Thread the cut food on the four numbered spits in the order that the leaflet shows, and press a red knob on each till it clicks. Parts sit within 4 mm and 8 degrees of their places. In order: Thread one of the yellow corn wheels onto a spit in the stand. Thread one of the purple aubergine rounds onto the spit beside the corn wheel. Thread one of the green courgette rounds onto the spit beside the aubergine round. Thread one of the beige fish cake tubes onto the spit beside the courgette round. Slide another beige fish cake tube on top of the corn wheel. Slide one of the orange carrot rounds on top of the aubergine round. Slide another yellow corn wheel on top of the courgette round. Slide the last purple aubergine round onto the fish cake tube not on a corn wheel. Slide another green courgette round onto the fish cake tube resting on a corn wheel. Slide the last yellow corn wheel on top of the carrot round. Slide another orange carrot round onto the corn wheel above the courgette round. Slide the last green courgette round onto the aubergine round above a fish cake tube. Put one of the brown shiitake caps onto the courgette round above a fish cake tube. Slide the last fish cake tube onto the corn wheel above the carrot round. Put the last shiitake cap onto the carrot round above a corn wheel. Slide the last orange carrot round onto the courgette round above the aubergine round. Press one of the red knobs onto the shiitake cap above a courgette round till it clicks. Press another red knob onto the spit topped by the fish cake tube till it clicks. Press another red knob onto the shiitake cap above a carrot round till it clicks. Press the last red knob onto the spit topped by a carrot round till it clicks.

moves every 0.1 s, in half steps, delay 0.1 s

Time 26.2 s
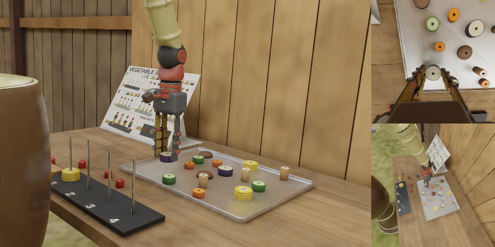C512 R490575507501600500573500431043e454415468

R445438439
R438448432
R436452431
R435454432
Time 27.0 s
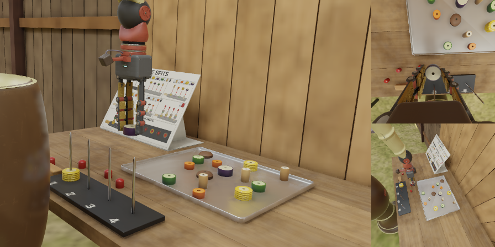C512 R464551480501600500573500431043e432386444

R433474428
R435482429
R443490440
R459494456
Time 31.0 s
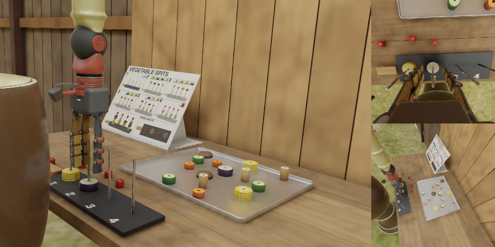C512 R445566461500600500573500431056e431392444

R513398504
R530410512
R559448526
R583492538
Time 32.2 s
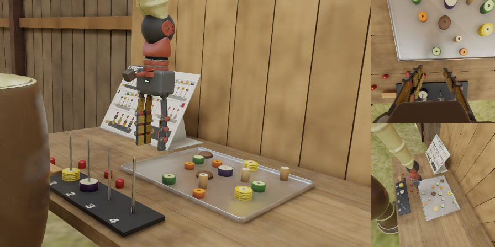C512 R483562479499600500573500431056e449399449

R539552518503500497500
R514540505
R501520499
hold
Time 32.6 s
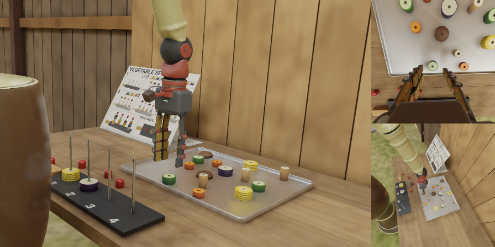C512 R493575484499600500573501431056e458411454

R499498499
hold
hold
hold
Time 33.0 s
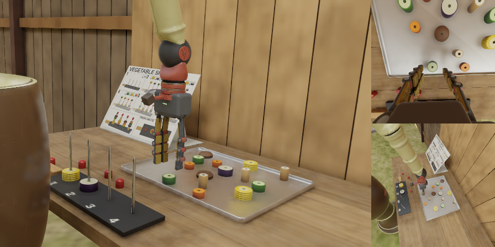C512 R493575484500600501573500431056e458411455

R500508503500502500496
R500522506
R500536506499500501500
R501538501
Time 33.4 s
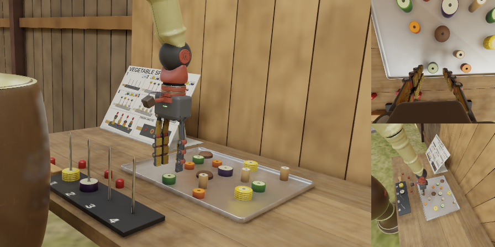C512 R493578485500600500572500430056e459413456

R499534499
R498524496
R498510496
hold
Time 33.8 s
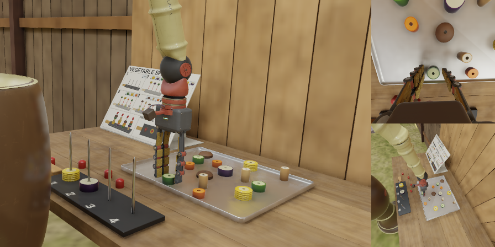C512 R493585485499600500572500431052e462420459

R499498499
hold
hold
hold
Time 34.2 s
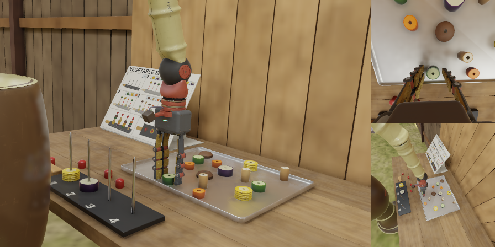C512 R493586485499600500572500431052e462420459

R499496499500500500477
hold
hold
hold
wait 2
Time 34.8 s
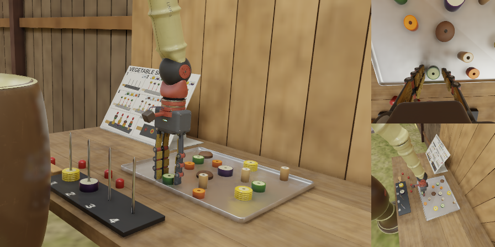C512 R493586485499600500572500431043e462420459

hold
hold
hold
hold
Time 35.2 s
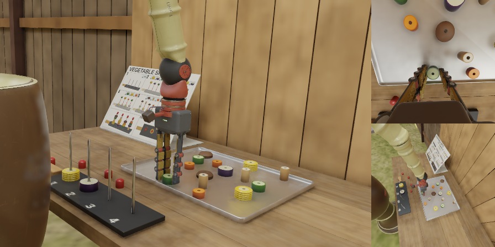C512 R493586485499600500572500431036e462420459

R500486497501500499490
R500468497
R497444497500500500500
R494422494
R484412479
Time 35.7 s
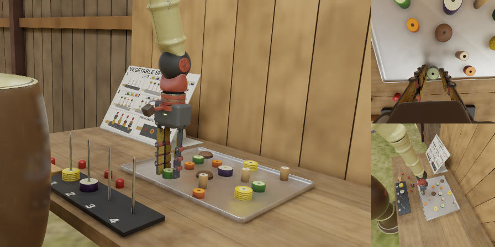C512 R493580485500600500572500431036e460415457

R469414463
R456424447
R449432438
R448438433
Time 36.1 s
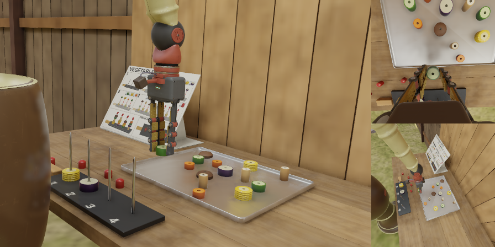C512 R486561477501600501572500431036e448396445

R446442432
R443448432
R439456428
R440466426
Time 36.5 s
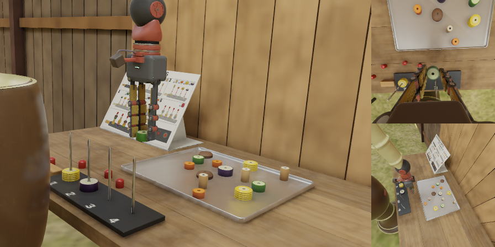C512 R476551464501600501572500431036e439387436

R442478428
R449488438497500500500
R461494454
R478496474
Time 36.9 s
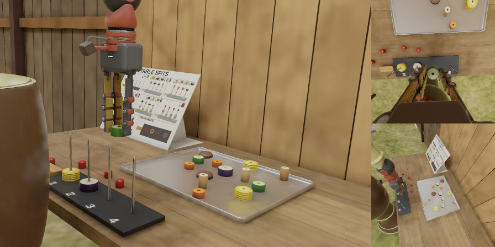C512 R463546448501600500572500431036e429380425

R490498488
hold
hold
hold
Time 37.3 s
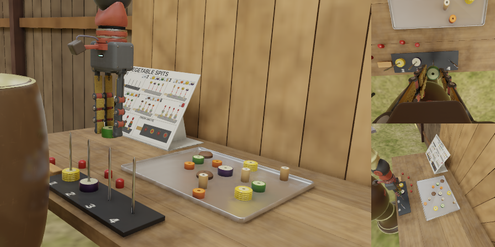C512 R461546446500600500572499431036e428380425

R498512496
R500528494
R500534494
R500530497
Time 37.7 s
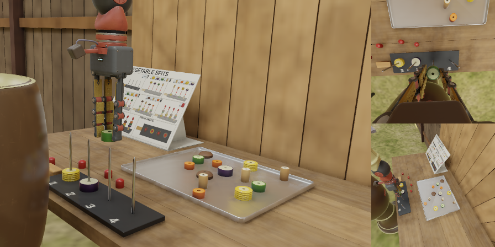C512 R461549446500600499572499431036e431382427

R499530499
R497536497
R500548497
R500560497
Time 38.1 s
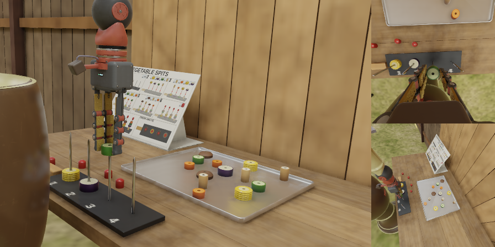C512 R461558446500600499572499431036e439389432

R499566499
R499566499
R497564497
R497562497
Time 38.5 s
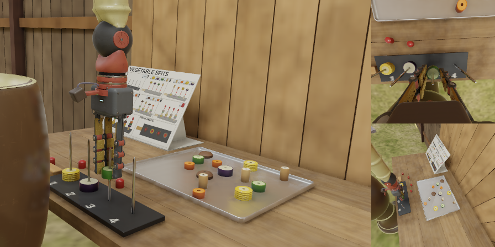C512 R461571446500600499572500431036e447399437

R497550497
R497536497
R499518499
Re567504542
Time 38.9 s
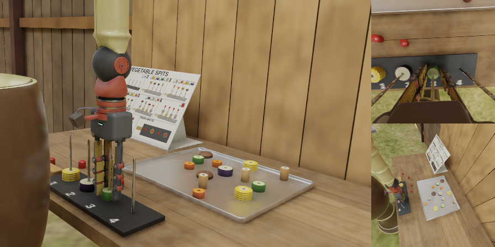C512 R461583446500600500572500431036e449410438

Re569496544
Re572496544
hold
hold
R500498497500500500514
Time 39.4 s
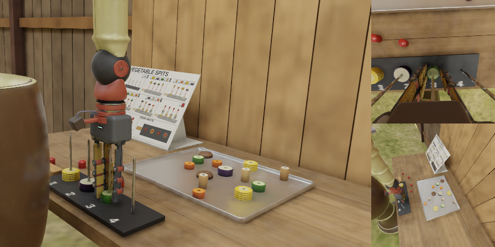C512 R461583446500600500572499431036e449411438

R500498497500500500513
hold
hold
hold
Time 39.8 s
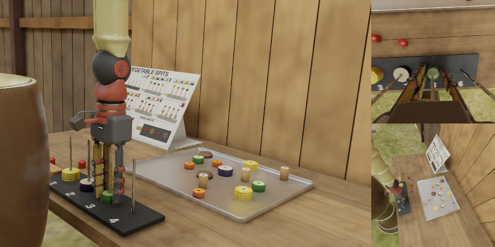C512 R461584446500600500572499431046e449411438

hold
R499494499
R499478499
R499458499
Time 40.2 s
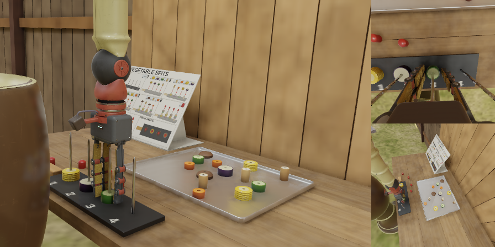C512 R461582446500600500572499431049e448410438

R499432499
R499412499
R500398500
R500394500
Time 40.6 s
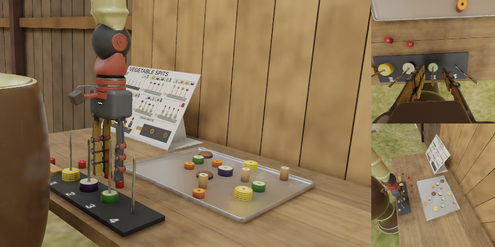C512 R461565446501600500572499431049e440394432

R509396503
R521404509
R547438526
R576478542
